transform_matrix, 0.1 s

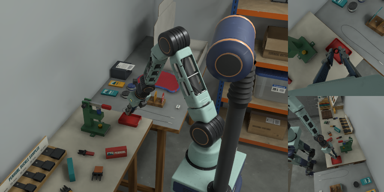R 513 -214 84, 47 -20 -86, -39 -92 0, 21. Base. Camera -209 946 1121, 40 -72 -57, -87 -49 1
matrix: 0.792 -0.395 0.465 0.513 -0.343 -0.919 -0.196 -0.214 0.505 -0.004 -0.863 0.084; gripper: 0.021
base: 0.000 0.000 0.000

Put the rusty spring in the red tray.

matrix: 0.786 -0.407 0.465 0.516 -0.353 -0.913 -0.203 -0.219 0.507 -0.004 -0.862 0.067; gripper: 0.000
